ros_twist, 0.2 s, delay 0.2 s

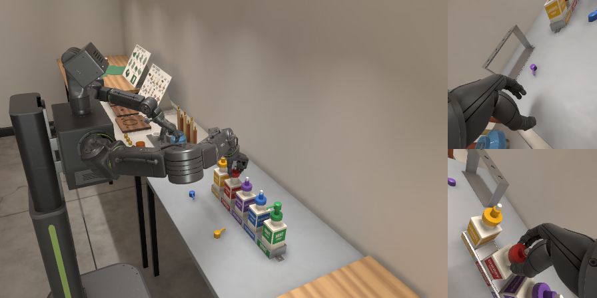R 539 -224 159, -2 -1 -100, 93 35 -2, 32, tips 12 16 104, 20 61 105, 5 61 105, -8 33 50, -18 34 45. L 453 269 89, 0 0 -100, -87 50 0, 45, tips 12 -11 104, 20 -68 105, 5 -68 106, -8 -34 55, -18 -33 50. Base. Camera -46 -1177 829, 43 78 -45, 88 -47 4

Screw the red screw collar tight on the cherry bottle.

right_twist: {linear: {x: -0.007, y: 0.001, z: 0.000}, angular: {x: 0.00, y: 0.00, z: -1.89}}
right_gripper: {position: 0.017}
right_thumb: {thumb_x: 0.000, thumb_y: 0.000, thumb_z: 0.000}
right_index: {index_x: 0.000, index_y: 0.000, index_z: 0.000}
right_middle: {middle_x: 0.000, middle_y: 0.000, middle_z: 0.000}
right_ring: {ring_x: 0.000, ring_y: 0.002, ring_z: -0.005}
right_little: {little_x: 0.000, little_y: 0.000, little_z: 0.000}
left_twist: {linear: {x: 0.000, y: 0.000, z: 0.000}, angular: {x: 0.00, y: 0.00, z: 0.00}}
left_gripper: {position: 0.045}
left_thumb: {thumb_x: 0.000, thumb_y: 0.000, thumb_z: 0.000}
left_index: {index_x: 0.000, index_y: 0.000, index_z: 0.000}
left_middle: {middle_x: 0.000, middle_y: 0.000, middle_z: 0.000}
left_ring: {ring_x: 0.000, ring_y: 0.000, ring_z: 0.000}
left_little: {little_x: 0.000, little_y: 0.000, little_z: 0.000}
cmd_vel: {linear: {x: 0.000, y: 0.000}, angular: {z: 0.00}}
